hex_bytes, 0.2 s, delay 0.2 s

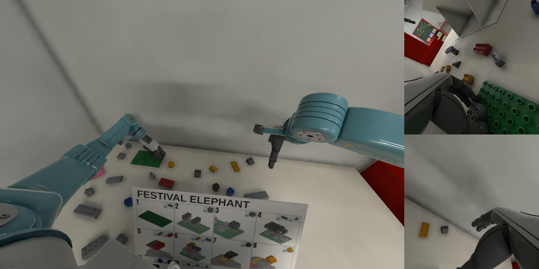R 229 327 300, 0 100 0, 40 0 92, 96, tips 15 -12 123, 21 106 124, 4 106 125. L -246 561 487, 8 98 17, -89 0 45, 40, tips 15 -19 124, 24 -74 125, 6 -74 125. Base. Camera 587, 0 65 76, 100 0 0

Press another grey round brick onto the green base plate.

8008008008008008000008008008008008008008008008007E27FE776800800800919800800800800800800800800800800800800
